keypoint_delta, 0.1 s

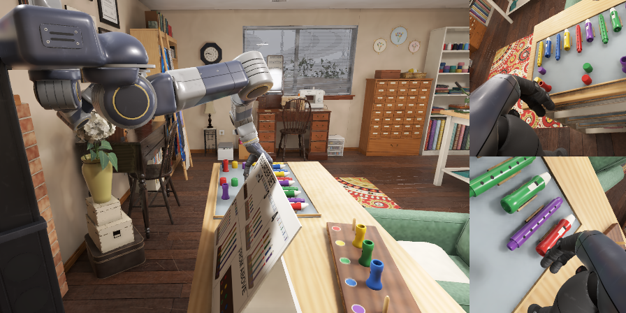R 71 379 954, -26 92 -29, 94 31 15, 48, tips 15 15 125, 24 78 125, 7 79 126, -10 40 66, -21 39 59. L -296 165 1138, 0 100 0, -90 0 -44, 49, tips 15 -15 124, 24 -79 125, 6 -79 125, -10 -40 66, -22 -39 59. Base. Camera 496, 0 29 96, 100 1 0

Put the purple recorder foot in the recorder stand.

R446496531527521523522502524t500500500i500500500r500500500l500501499 L500500500496500498504500502t500500500i500500500m501500500r500500500l500500500 B500500500
